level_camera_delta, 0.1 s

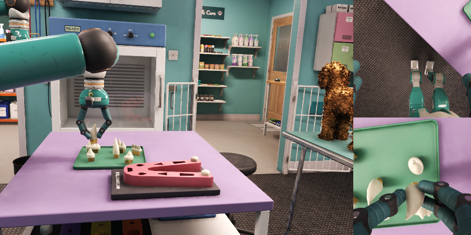R -255 243 963, 0 100 0, -99 0 -10, 14, tips 0 -15 145, 12 16 146, -12 17 146. L -536 65 1074, 0 100 0, 78 0 -62, 126, tips 0 75 145, 12 -74 147, -12 -74 147. Camera 332, 1 18 98, 100 -4 0

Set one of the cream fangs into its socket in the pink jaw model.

R534477458500497500486t500512495i500491497m500489496 L501499499
